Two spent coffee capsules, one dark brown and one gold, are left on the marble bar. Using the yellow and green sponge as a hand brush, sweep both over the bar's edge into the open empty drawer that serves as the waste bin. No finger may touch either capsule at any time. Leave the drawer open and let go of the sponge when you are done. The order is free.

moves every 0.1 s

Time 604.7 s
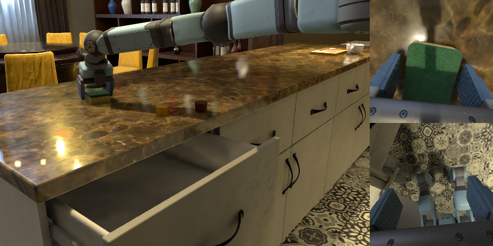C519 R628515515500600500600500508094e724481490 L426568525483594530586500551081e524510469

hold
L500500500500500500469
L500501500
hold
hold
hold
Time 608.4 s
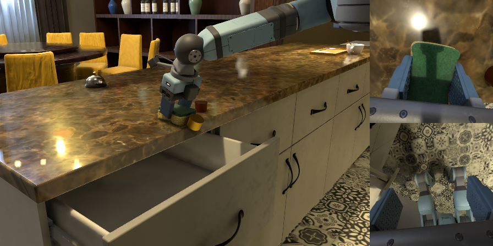C519 R628515515500600500600500508094e724481490 L494568471476594525572500569052e599497476

L510489494499504500500e497454500
L502477505499507500500e491450499
L499477512499510499500e486456497
L498479515500513499500e488464497
L499487514500512500500e490475497
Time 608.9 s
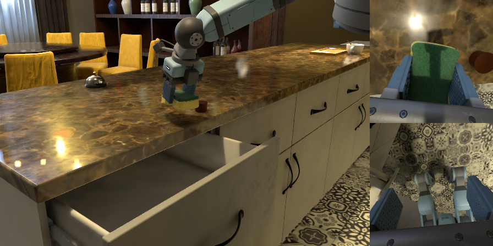C519 R628515515500600500600500508094e724481490 L495557475481594529583500555052e594474475

L499495510500508500500e491483498
hold
L500500502500501500500
L500500500
hold
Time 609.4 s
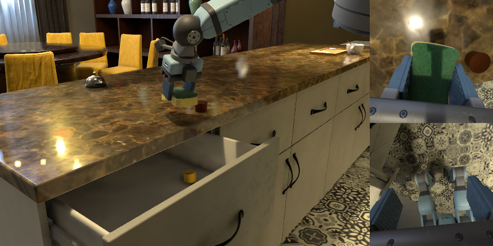C519 R628515515500600500600500508094e724481490 L495557477483594529586500551052e592470475

hold
hold
L505500515500504500500e498486497
L511499531500509500500e500482495
L515499542500512500500e507492496
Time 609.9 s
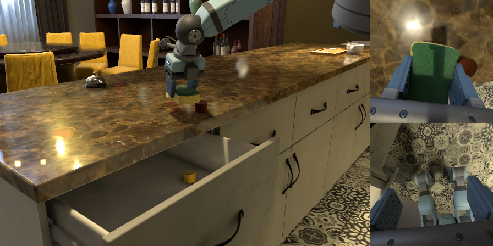C519 R628515515500600500600500508094e724481490 L498557486485594531590500543052e592466474

L517500547500514500500
L518499550500514500500
L518500550500514500500
L517505546500514500500
L514511541501512500500
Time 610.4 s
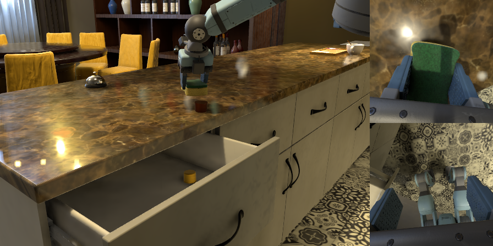C519 R628515515500600500600500508094e724481490 L507558512494594533598500518052e596469473

L509521525501507499500
L504528506500503499500
L503521485500501500500e499506502
L504510469
L505502462
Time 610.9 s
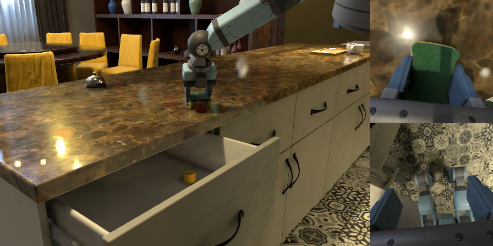C519 R628515515500600500600500508094e724481490 L510568508496594534599500513052e596473475

L506501460e502486496
L506501461e496477495
L505500462e497484496
L504500467e501493498
L504500474e497490498
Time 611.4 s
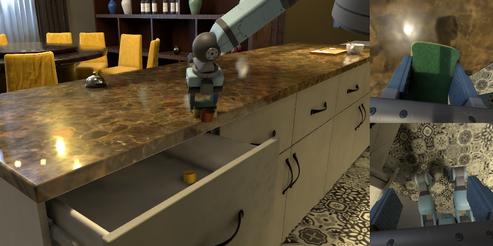C519 R628515515500600500600500508094e724481490 L513568488495594534599500513052e596466473

L502501485e495491499
hold
hold
hold
L500500500
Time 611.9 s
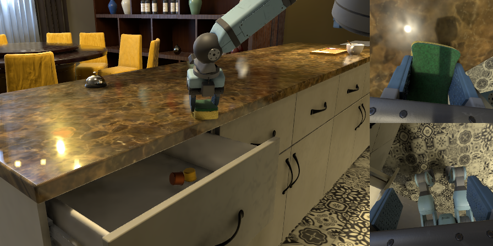C519 R628515515500600500600500508094e724481490 L513568485496594534599500513052e595464472

hold
hold
hold
hold
hold
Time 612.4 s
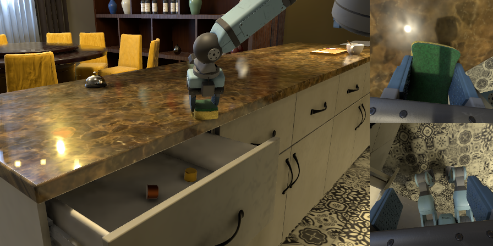C519 R628515515500600500600500508094e724481490 L513568485496594534599500513052e595464472

hold
hold
hold
L490488504500496500500
L479476509500491500500
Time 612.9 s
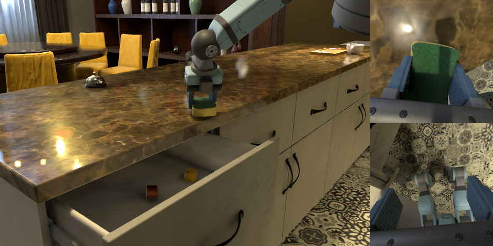C519 R628515515500600500600500508094e724481490 L510564487494594534598500518052e594463472

L467475515500490500500
L459482519500491500500
L453491521500493500500
L451497522500494500500
L451499522500495500500e459510507
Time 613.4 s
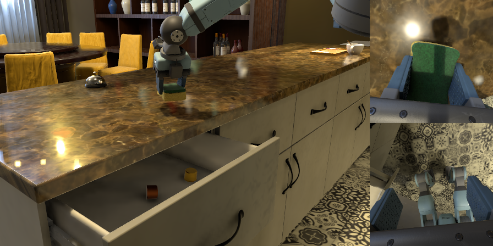C519 R628515515500600500600500508094e724481490 L487558498490594532595500532052e579462475

L451499522501495501500e459511505
L451499522501495501500
L451500522500495501500
L451500523500495500500
L451500523501496500500
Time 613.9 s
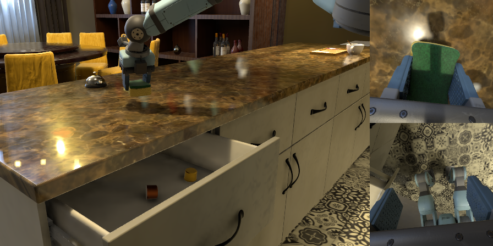C519 R628515515500600500600500508094e724481490 L460557510487594531591500540052e557470477

L451500522501496500500
L451499522501495501500
L452500523501495501500
L453502522500495500500
L459511519500496500500
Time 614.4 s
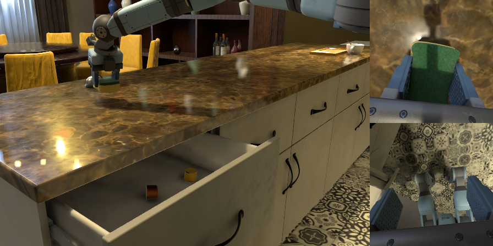C519 R628515515500600500600500508094e724481490 L433558522484594529587500549052e533484473

L467521515501497500500
L481525509
L493524504
L500515502
hold
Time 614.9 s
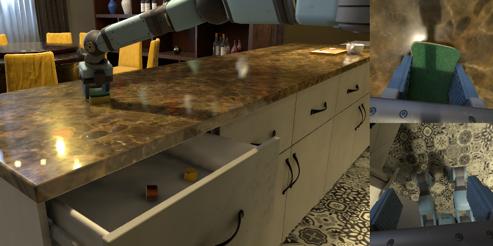C519 R628515515500600500600500508094e724481490 L426568525483594530586500550052e520497468

L500501500
hold
L500501500500500500522
hold
hold
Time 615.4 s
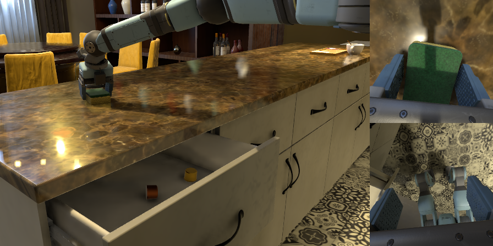C519 R628515515500600500600500508094e724481490 L426568525483594530586500550074e520497469

hold
L500497500500500500516
L500483500
L502467498500500500504
L509456493
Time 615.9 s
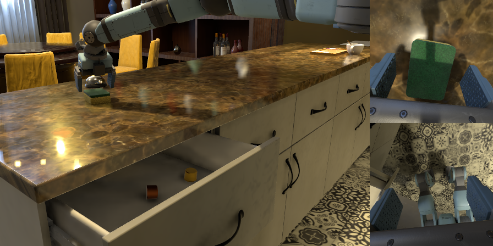C519 R628515515500600500600500508094e724481490 L427559524483594530586500550094e522492469

L516454488
L516461488e523464506
L512473490
L505487494
hold
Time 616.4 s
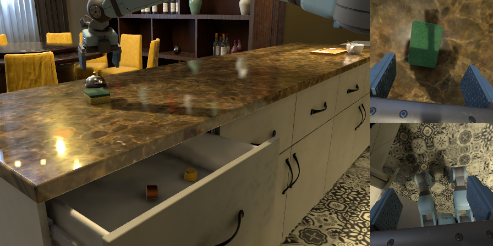C519 R628515515500600500600500508094e724481490 L433543519483594530586500550094e532477472

L500501500
hold
hold
hold
hold
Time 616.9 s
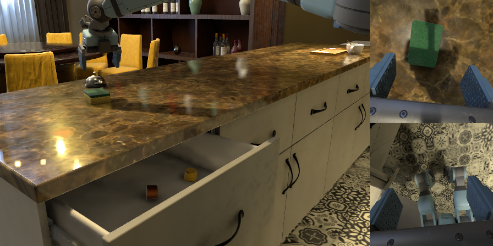C519 R628515515500600500600500508094e724481490 L433543519483594530586500550094e532477472

hold
hold
hold
hold
hold
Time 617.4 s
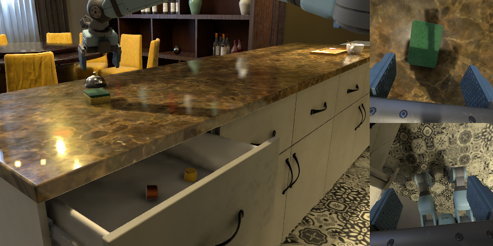C519 R628515515500600500600500508094e724481490 L433544519483594530586500550094e532477472

done
